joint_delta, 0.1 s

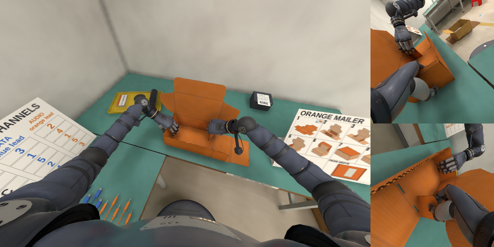R joints 32 40 -47 108 53 -57 -49, 521 -122 63, 47 -9 -88, 8 100 -6, 0, tips 19 50 118, 18 62 125, 4 55 123, -12 55 122, -28 57 109. L joints 38 25 -34 73 84 -88 -80, 515 132 33, -3 -14 -99, 22 96 -14, 20, tips 15 -35 122, 21 -69 125, 4 -70 125, -12 -83 121, -28 -90 109. Torso joints 726. Base. Head 5 52. Camera 121 6 631, 62 5 -78, 8 -100 0

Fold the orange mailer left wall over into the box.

R495494491482499502492500t499517491i502481493m500495498r500500500 L505499500496500498501484t502484494i499514496m500507498r500502500l500501500 T499 B500500500
